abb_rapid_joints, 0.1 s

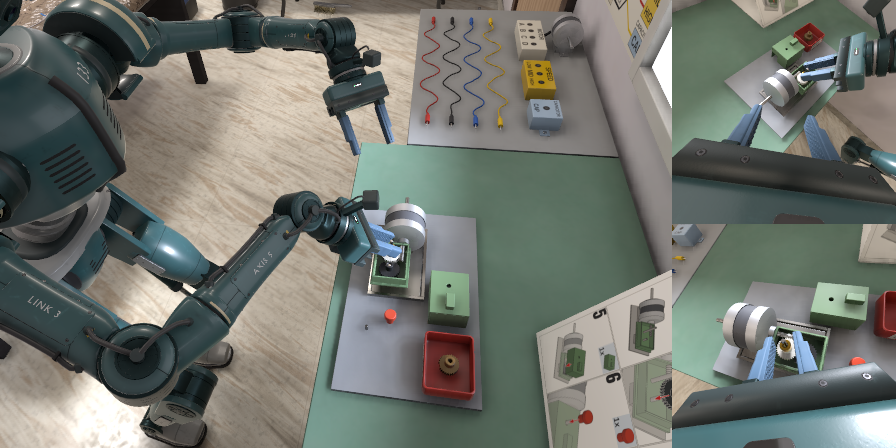R joints 68 18 -81 87 34 -57 -128, 598 36 851, 66 33 -68, 45 -89 0, 26. L joints 54 55 -45 101 -92 63 -21, 544 201 942, 41 -59 -70, -82 -57 0, 60. Torso joints 330. Base. Camera 635 -497 1531, -16 63 -76, 98 18 -5
T_ROB_R: MoveAbsJ [68.2,17.6,-81.4,87.1,33.9,-56.8,-128.2], vmax, fine, tool0;
T_ROB_R: g_MoveTo 25.7;
T_ROB_L: MoveAbsJ [54.2,55.2,-45.3,101.0,-91.8,63.3,-21.0], vmax, fine, tool0;
T_ROB_L: g_MoveTo 60.1;
Set_torso [330.5];
Set_base [0.0,0.0,0.0];

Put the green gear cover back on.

T_ROB_R: MoveAbsJ [69.8,18.5,-80.6,89.5,35.3,-59.2,-127.9], vmax, fine, tool0;
